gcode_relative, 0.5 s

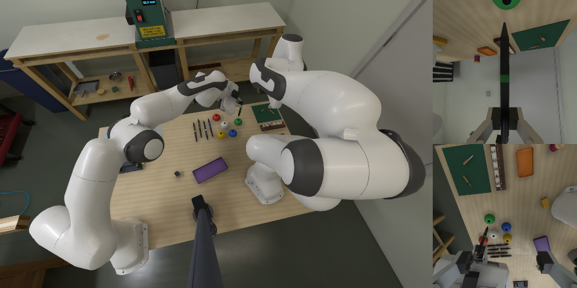R 326 -482 1101, 1 1 -100, -95 31 -1, 80. L 433 -401 988, -46 -72 -51, 84 -55 2, 9. Camera -101 -26 1695, 44 -19 -88, -40 -92 0

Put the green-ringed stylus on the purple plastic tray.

T2 G91 G1 X-33.5 Y45.5 Z8.6 A-1.6 B-14.0 C-13.9 S0.0
